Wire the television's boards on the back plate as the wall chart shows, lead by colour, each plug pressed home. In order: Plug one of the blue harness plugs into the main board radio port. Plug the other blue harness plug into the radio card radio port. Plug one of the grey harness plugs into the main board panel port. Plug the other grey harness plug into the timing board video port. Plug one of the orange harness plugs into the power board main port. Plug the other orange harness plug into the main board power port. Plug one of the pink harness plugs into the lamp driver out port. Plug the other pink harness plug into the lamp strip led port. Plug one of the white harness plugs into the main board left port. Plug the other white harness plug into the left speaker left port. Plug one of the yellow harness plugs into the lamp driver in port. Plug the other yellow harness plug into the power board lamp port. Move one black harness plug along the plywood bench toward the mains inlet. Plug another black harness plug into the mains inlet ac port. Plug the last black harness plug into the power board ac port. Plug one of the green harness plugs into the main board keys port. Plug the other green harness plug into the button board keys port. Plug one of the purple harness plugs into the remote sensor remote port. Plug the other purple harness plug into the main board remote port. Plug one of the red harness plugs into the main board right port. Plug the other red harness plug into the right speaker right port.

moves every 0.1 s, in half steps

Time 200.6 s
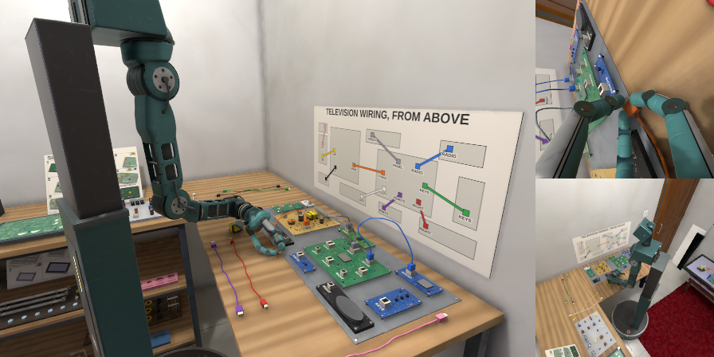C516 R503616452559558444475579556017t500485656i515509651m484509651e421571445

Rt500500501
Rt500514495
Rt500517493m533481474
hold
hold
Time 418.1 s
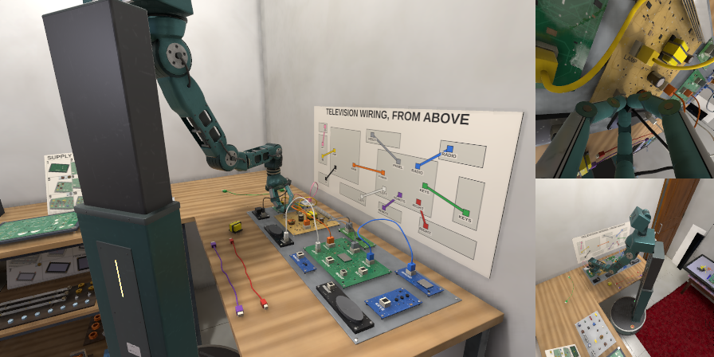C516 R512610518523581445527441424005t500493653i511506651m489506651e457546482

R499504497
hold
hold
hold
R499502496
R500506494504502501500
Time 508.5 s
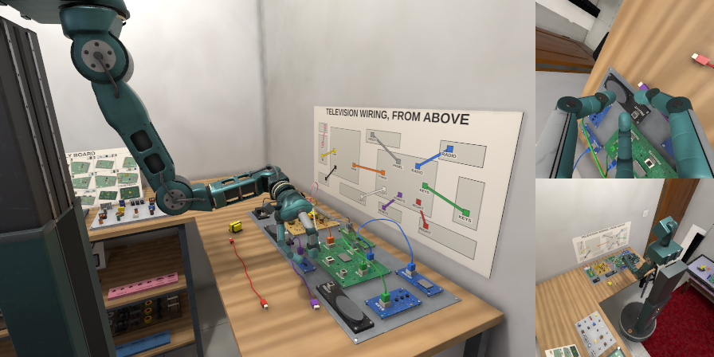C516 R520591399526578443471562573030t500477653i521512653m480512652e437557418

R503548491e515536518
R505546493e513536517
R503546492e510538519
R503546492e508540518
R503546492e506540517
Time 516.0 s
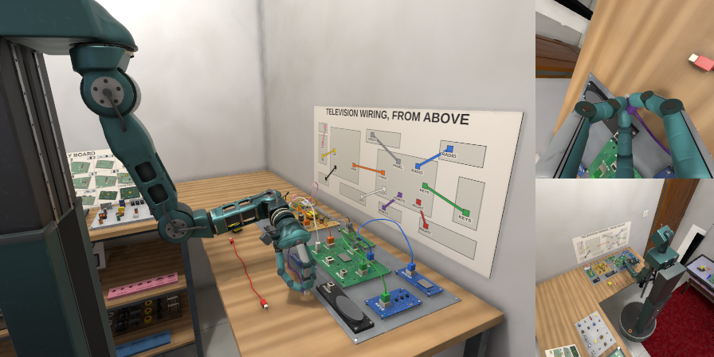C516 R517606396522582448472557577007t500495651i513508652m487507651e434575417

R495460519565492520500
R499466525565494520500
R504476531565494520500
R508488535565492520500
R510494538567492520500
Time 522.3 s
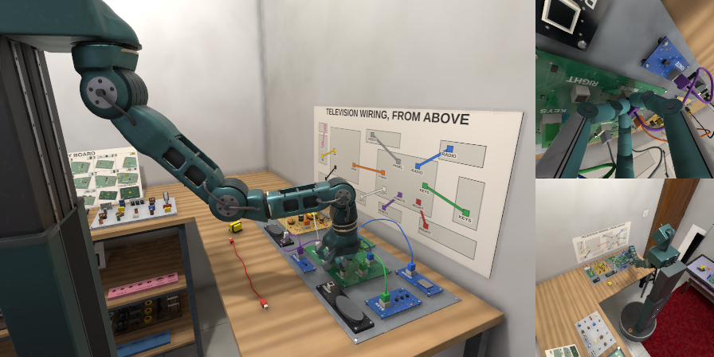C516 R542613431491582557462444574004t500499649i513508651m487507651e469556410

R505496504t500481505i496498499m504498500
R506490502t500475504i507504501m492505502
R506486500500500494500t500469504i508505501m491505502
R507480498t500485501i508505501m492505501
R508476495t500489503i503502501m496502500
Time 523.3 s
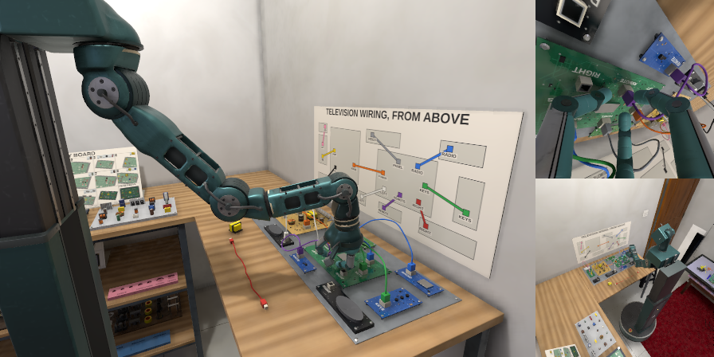C516 R543609429491582557462444574034t500471654i520512653m480512653e470556409

R503444475t500506499
R486436469501500492500
R466434464t500503499
R453440459
R448450462
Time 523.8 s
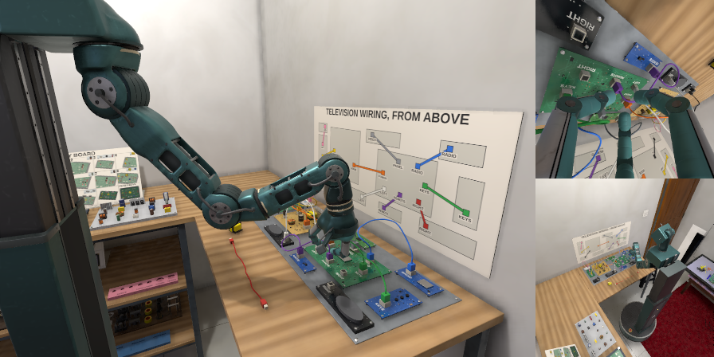C516 R536595421494582557460446574030t500477653i520512653m480512653e466559406

R448464466
R454474475499498497500
R469472480496498488500
R483466483490496475500
R488458481481496465500
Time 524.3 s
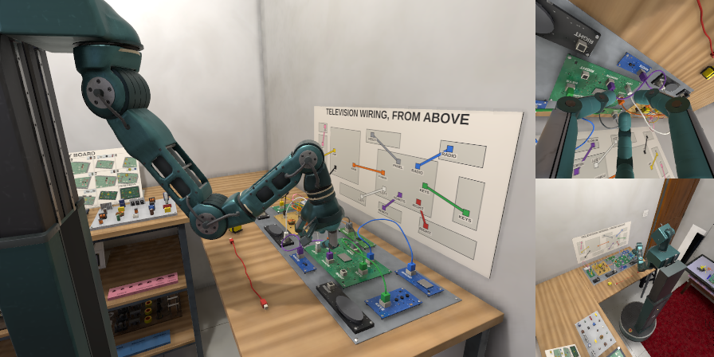C516 R529586415504585552453455576030t500477652i520512653m480512653e459564404

R484456479471500462500
R476458478462506463500
R468464478454510468500
R461470477449514475500
R460476477448516479500
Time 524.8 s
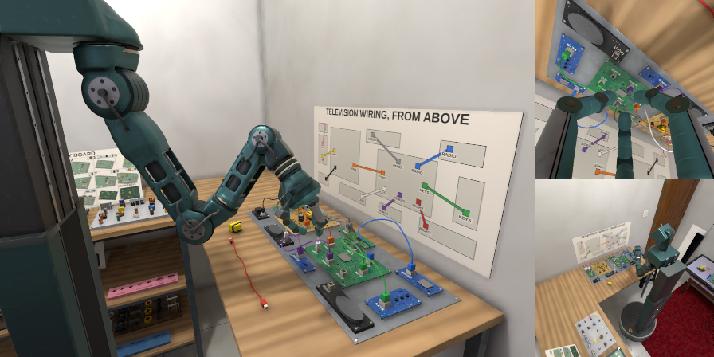C516 R523576409532593516452501588030t500477652i520512653m480512653e448571410

R458480474449518481500
R460480475450518484500
R463482478454516485500
R469486480460514487500
R476492483470512489500
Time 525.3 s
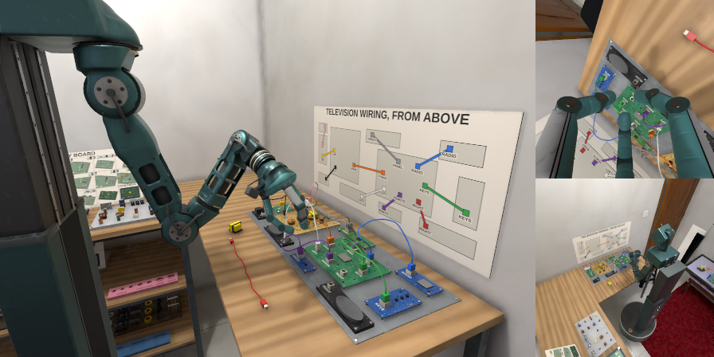C516 R514571403544586474468542585030t500477652i520512653m480512653e435575417

R484496486479508492500
hold
R499502491
hold
hold
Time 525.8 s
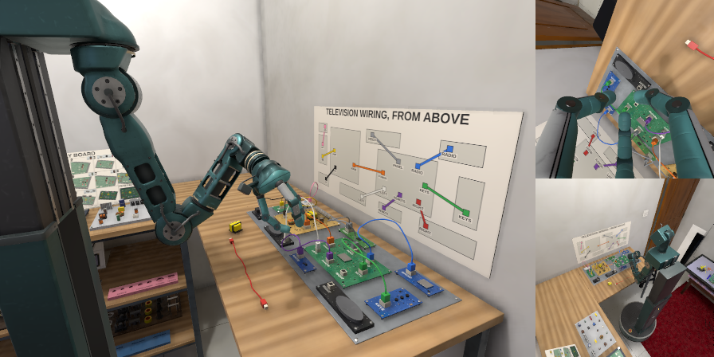C516 R512570402546583467471549582030t500477652i520512653m480512653e432576417

hold
hold
R507508488
R510510484
R511510481
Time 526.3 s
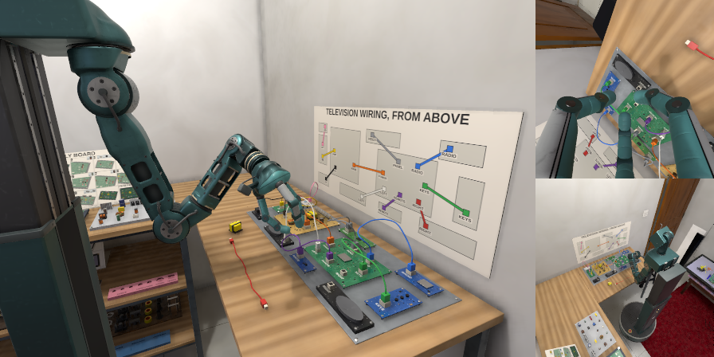C516 R512570402546583467471549582030t500477652i520512653m480512653e433576416

R511510483
hold
hold
hold
hold
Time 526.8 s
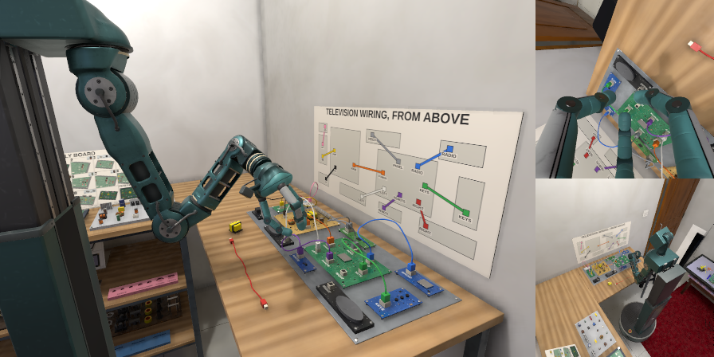C516 R513571400546583468471548583030t500477652i520512653m480512653e434576415

R502496494e504490523
R501480498e504476523
R499466497e504462523
R498464499e503458520
R496474499e503468520
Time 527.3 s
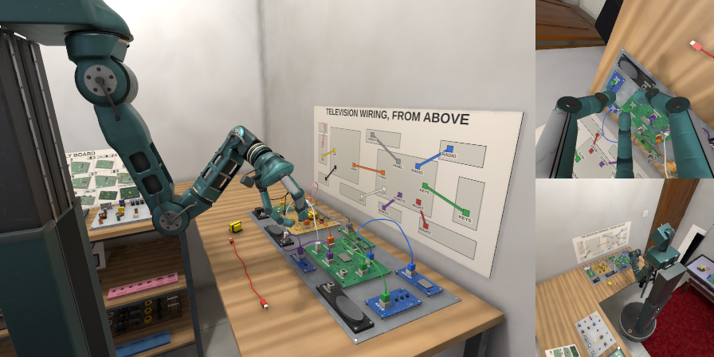C516 R514564400546583468471548583030t500477652i520512653m480512653e434570415

hold
hold
hold
hold
hold
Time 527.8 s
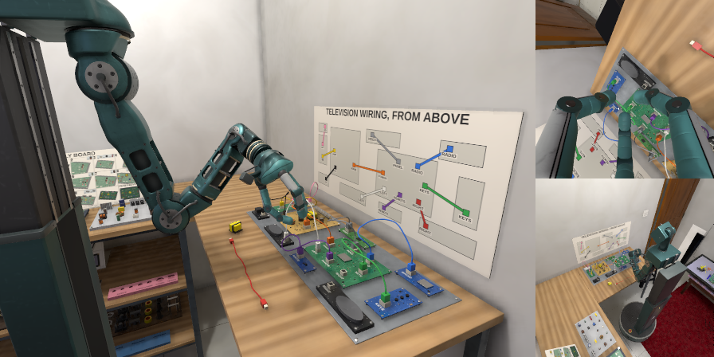C516 R514563400546583468471548583030t500477652i520512653m480512653e434568416

B502500502
B512500512
B528501527
B541502541
R513510500 B546502548
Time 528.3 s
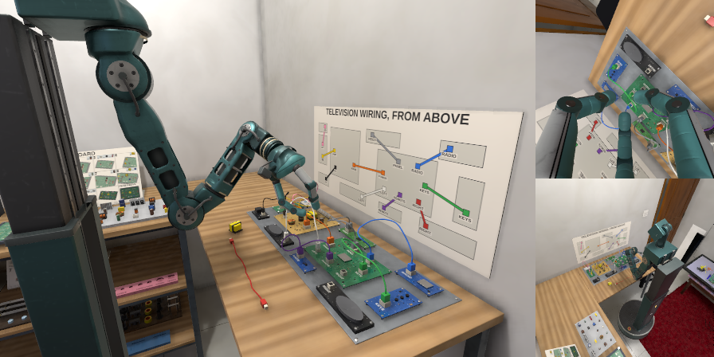C516 R526564413548583472464548580030t500477652i520512653m480512653e441569421

B539502539
B523501521
R457482514
hold
hold
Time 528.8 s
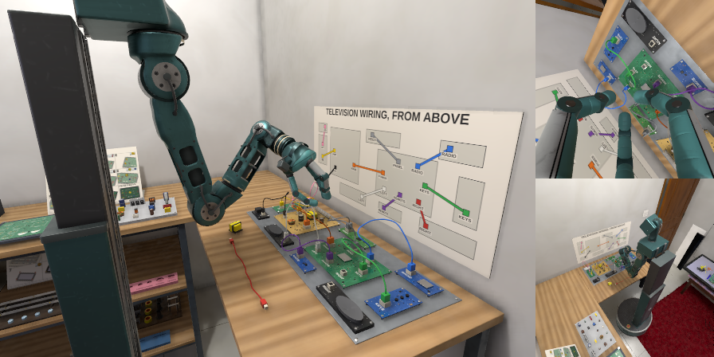C516 R531563426550583474459549577030t500477652i520512653m480512653e447569428

hold
hold
hold
R508506514
hold
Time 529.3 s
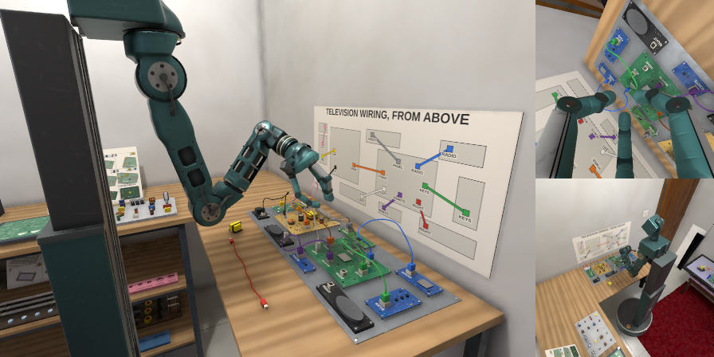C516 R534564425549583474459548577030t500477652i520512653m480512653e448569429

hold
hold
R488510491495504502500 B500500500
R471518492489508502500
R444524484484510503500
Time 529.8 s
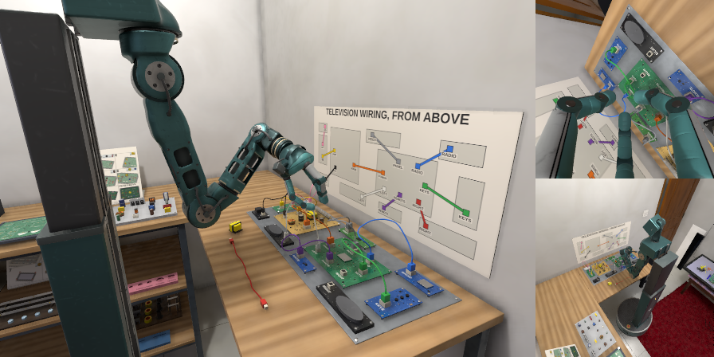C516 R529565422548582469462552577030t500477652i520512653m480512653e446570428

R425530473480514503500
R412538461475518506500
R409546458472520507500
R408556460472520507500
R411564463472518507500
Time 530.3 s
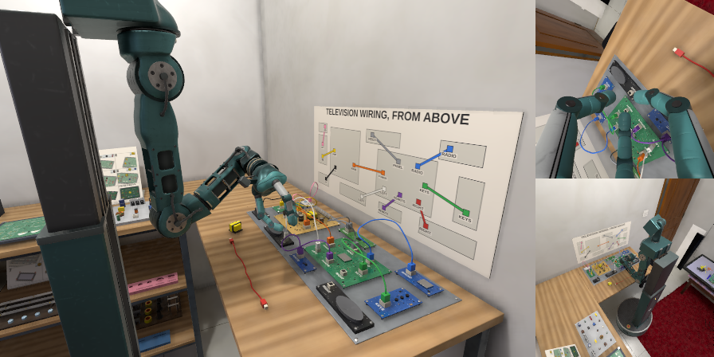C516 R507576412538574444470567568030t500477652i520512653m480512653e428572419

R416576467476514506500
R424586470482510504500
R439596475486506503500
R452600480490504503500
R462590486495500502500
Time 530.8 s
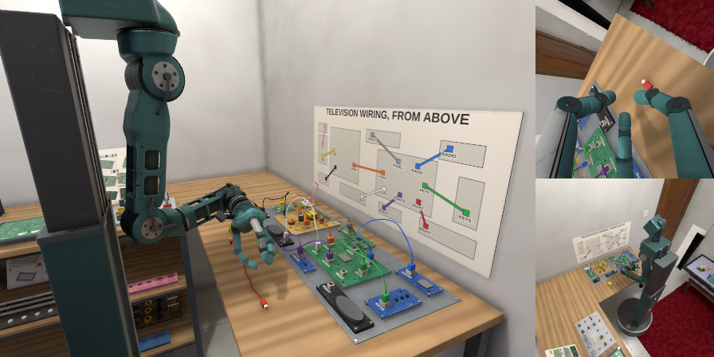C516 R491598405532565431473576559030t500477652i520512653m480512653e416570407

R469576491497498501500
R477556494500498500500
R481540495
R488522498
R494510500
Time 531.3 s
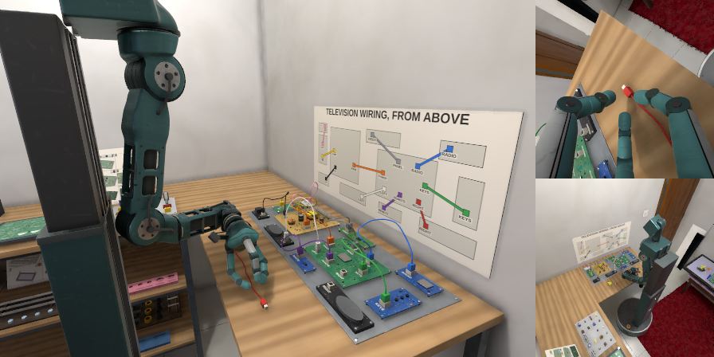C516 R487609403533564431472576558030t500477652i520512653m480512653e415569404

R497502501500498500500
R496502501
hold
R496504499500502500500t500503500i497499500m503498500
R502514494495504496500t500503499i496497498m505497498
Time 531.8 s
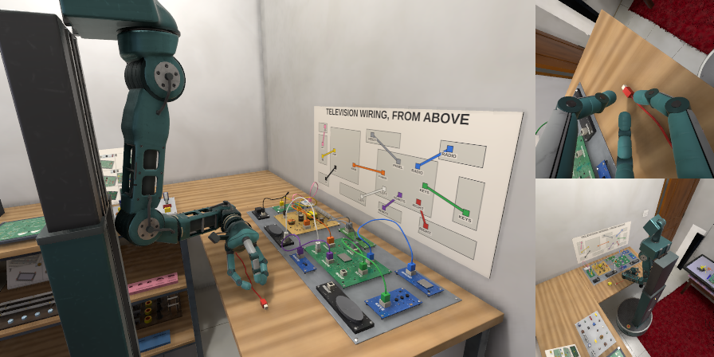C516 R487609403533564431472577558027t500479652i519511653m481511653e415569404

R509524488491508495500t500510496i487493494m514492493
R509528486489508494500t500502499i498499499m503498498
R507522488491508497500t500506498i493496497m507496497
R501514492t500496503i505503504m494504504
hold
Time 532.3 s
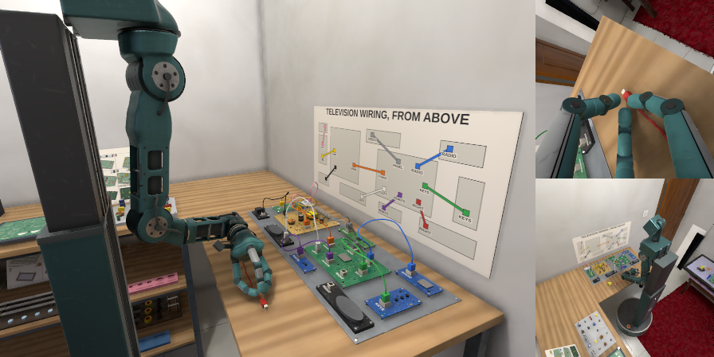C516 R490614400531558424478582553015t500483652i513508651m487507651e418570409

R496502499t500496502i505503503
hold
R497504497
R502512490
R506518479
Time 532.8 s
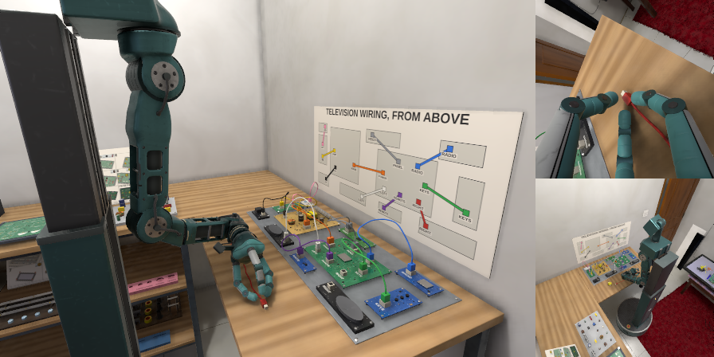C516 R490615399531558425478582553022t500481653i517510653m483510653e418570409

R506516479
R504512484499500497500
R500508494
R499504497
hold
hold
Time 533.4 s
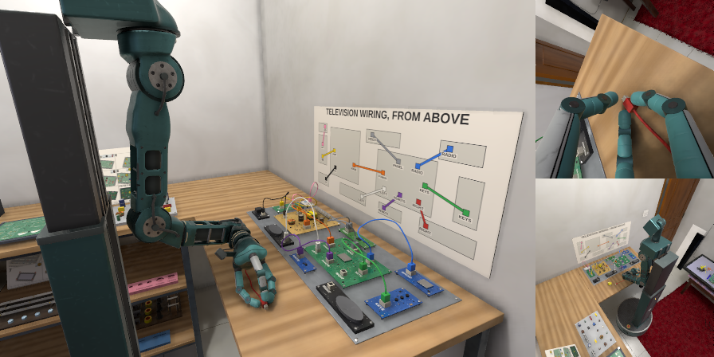C516 R491617396532557424479582553021t500481653i516509652m484509653e417570411

Rt500505500i496498500m504497500
hold
Rt500505500i496498500m505497500
Rt500505500i495497500m505497500
Rt500505500i500500499m500500499
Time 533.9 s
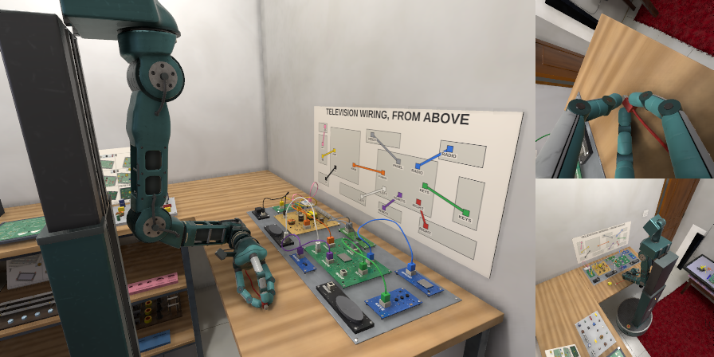C516 R491617396532557424479582553012t500488653i513508653m487507654e417570411

Rt500505500i500500499m500500499
Rt500505500
Rt500505500
Rt500503498i495497497m506497497
Rt500510493i483490491m517490490
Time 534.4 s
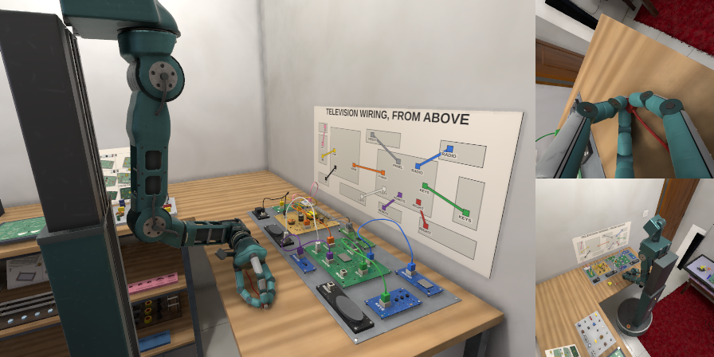C516 R492617396532557424479582553007t500495652i513508652m488507652e417570411

Rt500519486i472484480m528484479
Rt500522483i466481472m534481471
Rt500519486
Rt500516488i467481472
hold
Rm534481471
Rt500515489i467482471m534481471
Ri467482471m534481471
R496502501
R493502502t500515490i466482471m534482471
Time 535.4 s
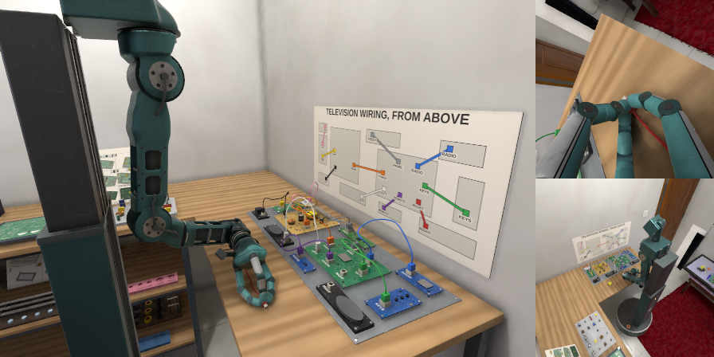C516 R491617396532557424479582553001t500500647i511506651m489506651e417570411

R492500505i466482471m534482471
R491498507i466482471m534482470
R492500505i466482471m534482470
Rt500514490i466482471m535482470
Ri466483470m535482470
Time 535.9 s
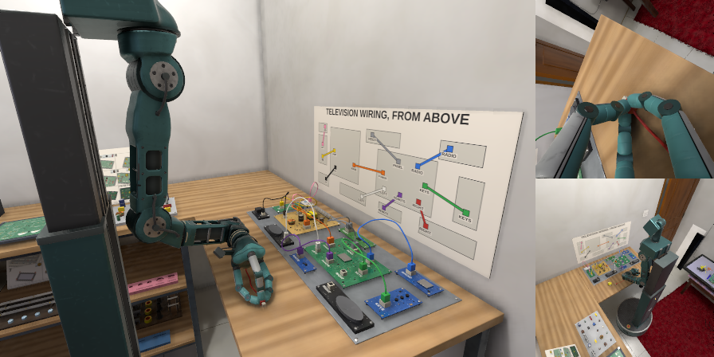C516 R490616397532557424479582553001t500500648i511506651m489506651e417570410

Ri466483470m535482470
Ri465483470m535482470
Rt500494503
Rt500491505
Rt500490506
hold
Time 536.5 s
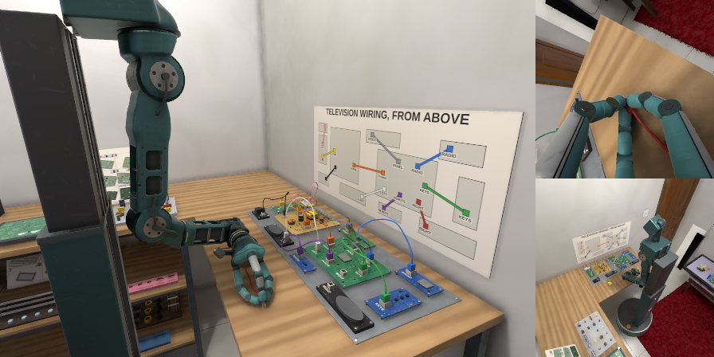C516 R490616397532557424479582553007t500491653i511506651m489506651e417570410

Rt500501500
Rt500506497
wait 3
Rt500506496
Rt500508494
Rt500510492
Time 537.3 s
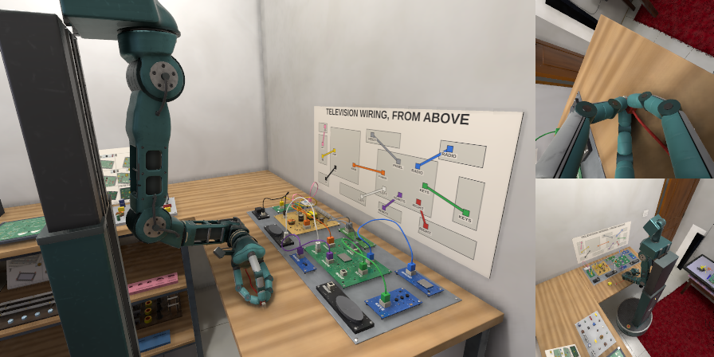C516 R490616397532557424479582553003t500496650i511506651m489506651e417570410

Rt500510492
R498494499
R498480499502502501500t500508496
R498460499504506501500
R501440498504508501500
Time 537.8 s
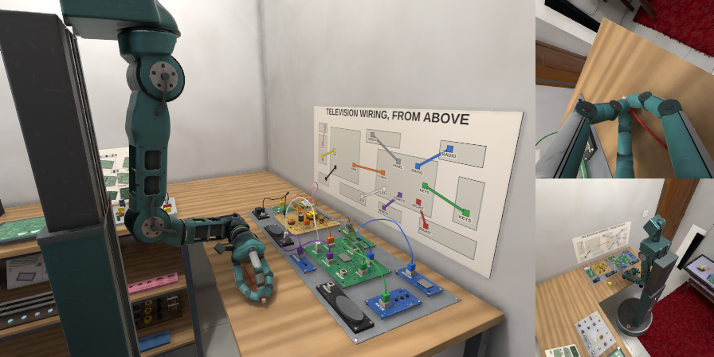C516 R491612397530558424479581554001t500499648i511506651m489506651e416570409

R499420496502510501500
R498402493502512501500t500496503
R495390490500514500500t500495504
R492384486497514501500t500494505
R490384486493514502500
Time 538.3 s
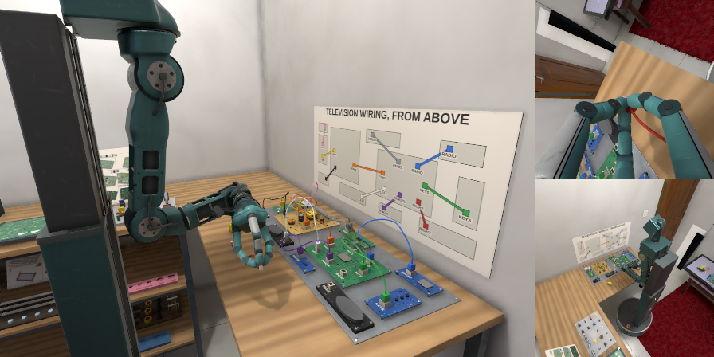C516 R490586395521560423484580558004t500495651i511506651m489506651e416570411

R488384485487516502500t500500501
R490384486481518499500t500505497
R494384487477518500500
R497384486471516498500
R499386485467518497500t500504497
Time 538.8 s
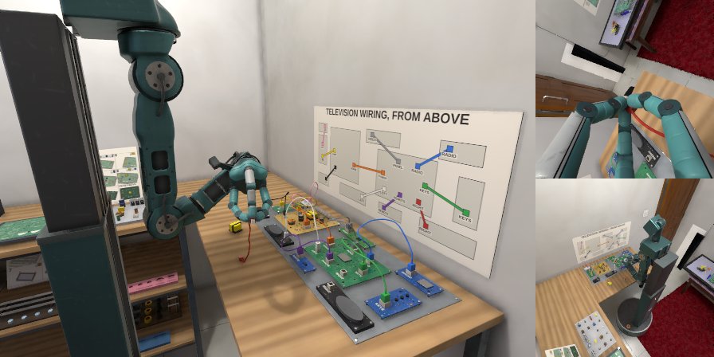C516 R489556392509547412491588547004t500495652i511506651m489506651e425571417

R501388481467520497500t500506495
R503390475469522497500t500507493
R505400468475522499500t500508492
R508418460483520500500t500508493
R512438449491516501500t500507496
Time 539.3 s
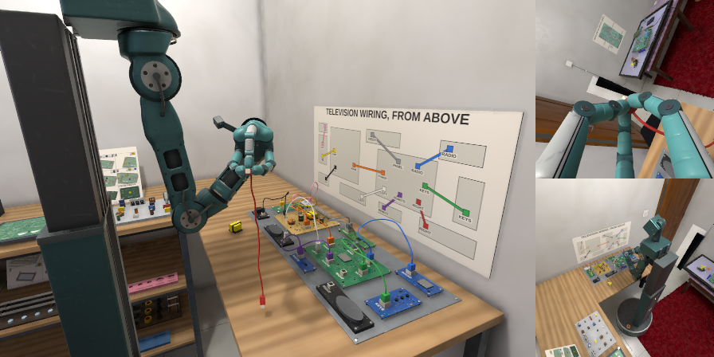C516 R490529385492527404499596527001t500499646i511506651m489506651e440571424

R516454438502512501500
R520470428509506499500
R524486423514500497500
R527500425518496496500t500496506
R527514433520492497500t500495507
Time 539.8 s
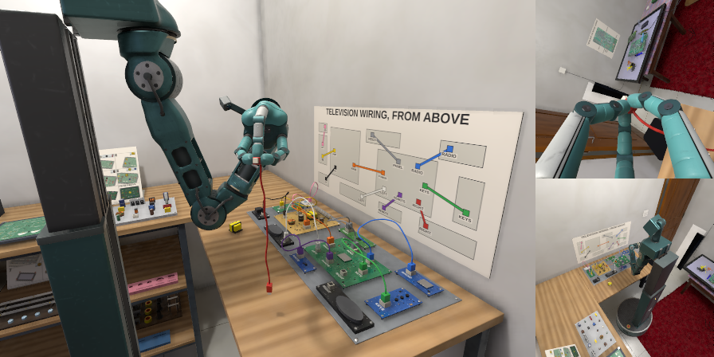C516 R495522367487535407502594535001t500499647i511506651m489506651e455568422

R526530446523488496500
R524546458525488494500t500495504
R526564471532488495500t500499500
R527580484539488497500t500502496
R526594499546488498500
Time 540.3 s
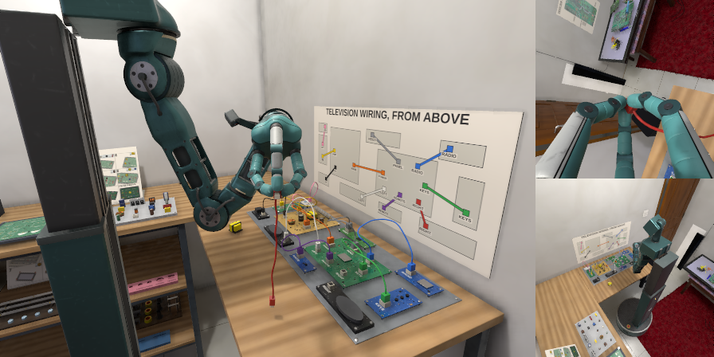C516 R503535358497558418500582558005t500494653i511506651m489506651e457567417

R526604512549488499500t500505495
R525608524549486501500t500507495
R523608536550484503500t500508495
R521604546550482503500t500509495
R521600553550482503500t500509496
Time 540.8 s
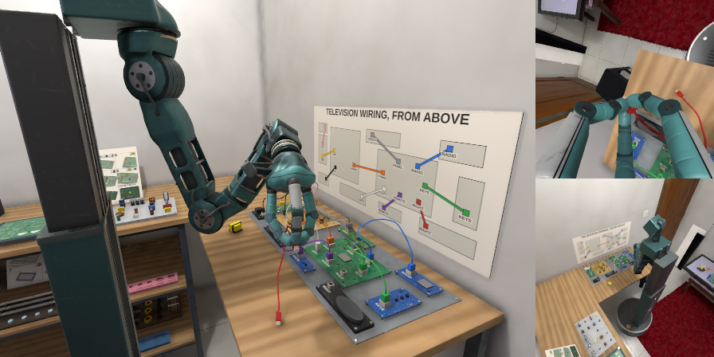C516 R510563367504587450490550586002t500498648i511506651m489506651e454568416

R521596559549480505500t500509497
R521592565551478506500
R521588570554478509500
R524584573557478512500t500497500
R529576572559480513500t500496500
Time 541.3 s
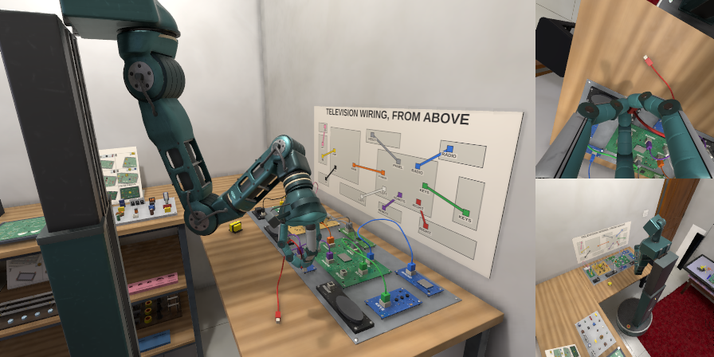C516 R516587386501600495471506595002t500498650i511506651m489506651e453568415

R530570569560484516500t500496500
R532562563561488518500t500497500
R537552556561492520500t500500499
R538540548550496516500t500503499
R536526536531500509500
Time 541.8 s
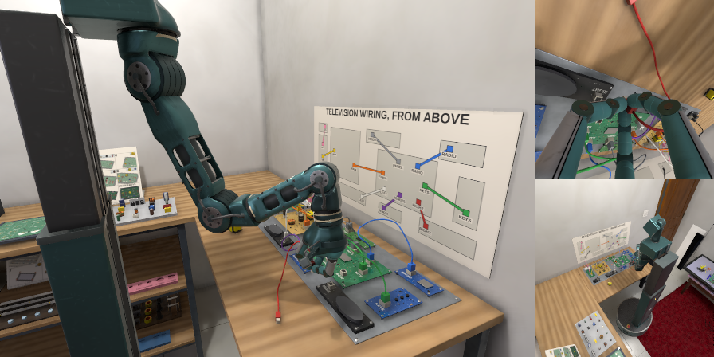C516 R525601404483589543465454582004t500495649i511506651m489506651e464564409

R533520531516500504500
R534516529510500502500t500502500
R537516528508500501500t500504500
R538512525506502500500t500506500
R539508523t500507499
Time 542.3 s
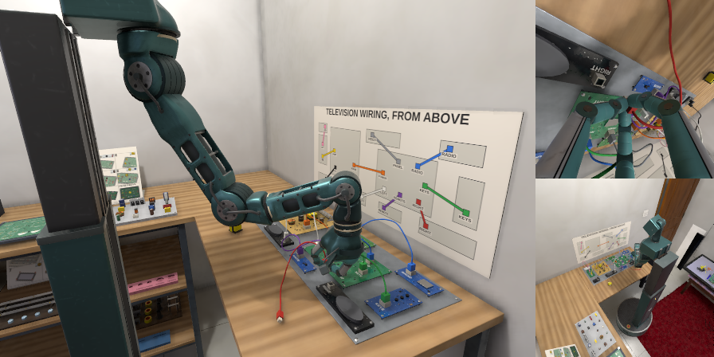C516 R535606412480583553467444576002t500497651i511506651m489506651e472559409

R540504519t500507497
R537502516t500506496
R530502511
R521502508
R513502505
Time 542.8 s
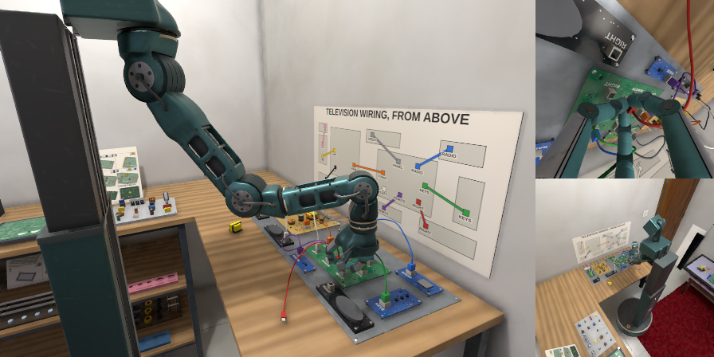C516 R545606416481583553467444576002t500498651i511506651m489506651e480554410

R505502504
R500500500
hold
hold
R494500498
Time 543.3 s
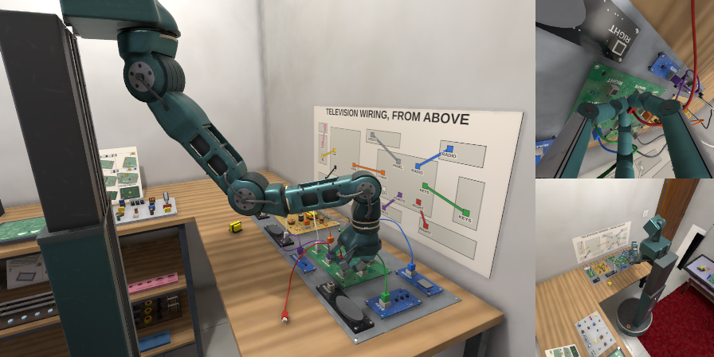C516 R546607417481583553467444576002t500498651i511506651m489506651e481554410

hold
hold
hold
hold
hold
